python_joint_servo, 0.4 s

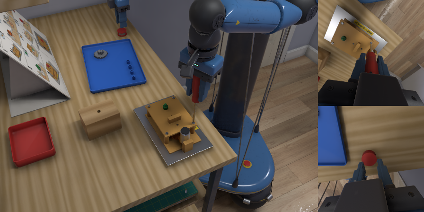R joints 101 -8 102 0 -94 -57, 20 -517 55, 0 0 -100, -69 -72 0, 30. L joints -38 23 86 0 -109 -161, 467 -86 181, 0 0 -100, 32 95 0, 27. Torso joints 841. Base. Camera 1045 14 723, -66 -23 -72, -34 94 0
right.servo_j([1.768, -0.138, 1.786, 0.000, -1.646, -1.003])
right.gripper.move(0.030)
left.servo_j([-0.662, 0.406, 1.495, 0.000, -1.900, -2.807])
left.gripper.move(0.027)
torso.move(0.841)
base.move(0.000, 0.000, 0.000)

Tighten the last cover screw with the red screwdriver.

left.servo_j([-0.661, 0.406, 1.500, 0.000, -1.903, -1.915])
left.gripper.move(0.000)
